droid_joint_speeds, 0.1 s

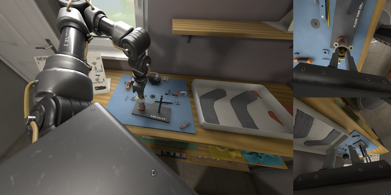R joints 117 50 -104 100 -61 35 69, 540 -244 1098, 6 55 -83, -99 11 0, 38. L joints 125 49 -122 139 -71 12 -70, 373 318 977, -1 0 -100, -90 -43 1, 18. Torso joints 708. Base. Head 41 50. Camera 109 50 1400, 49 42 -76, 65 -76 0

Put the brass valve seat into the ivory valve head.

[0.00, 0.00, 0.00, 0.00, 0.00, 0.00, 0.00, 0.66, 0.00, 0.00, 0.01, 0.01, 0.01, 0.02, 0.01, 0.87, 0.000, 0.000, 0.000, 0.00, 0.00, 0.00]
